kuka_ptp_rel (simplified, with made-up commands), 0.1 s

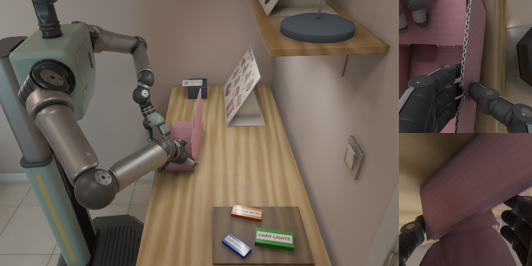R joints 50 57 -83 119 -27 -14 -4, 457 -55 71, 29 67 -68, -70 63 33, 87, tips 0 -53 145, 23 51 147, 0 52 147, -23 52 147. L joints 54 54 -94 134 -36 -44 123, 362 65 51, 33 -43 -84, -89 15 -43, 0, tips 0 11 139, 23 -4 148, 0 -2 146, -23 0 145. Torso joints 773. Base. Camera 470 -1100 903, 4 82 -57, 100 -7 -4

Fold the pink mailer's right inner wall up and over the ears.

R: PTP_REL {A1 0.56, A2 -0.92, A3 0.28, A4 0.76, A5 -3.08, A6 -3.19, A7 6.40}
R: GRIP(84.6)
L: PTP_REL {A1 -0.01, A2 0.01, A3 0.00, A4 0.00, A5 0.05, A6 0.01, A7 -0.05}
